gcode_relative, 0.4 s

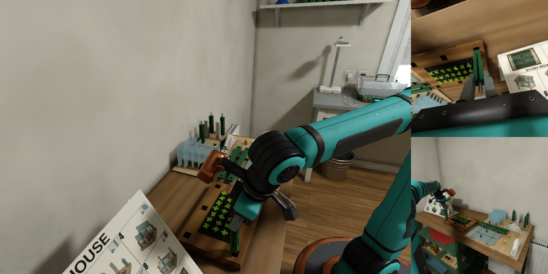R 507 291 157, 34 -4 -94, 10 100 0, 19. Camera 423 697 620, 31 -83 -47, -94 -33 -4

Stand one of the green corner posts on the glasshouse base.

G91 G1 X-0.3 Y0.0 Z-18.5 A-0.1 B0.1 C-0.5 S0.0
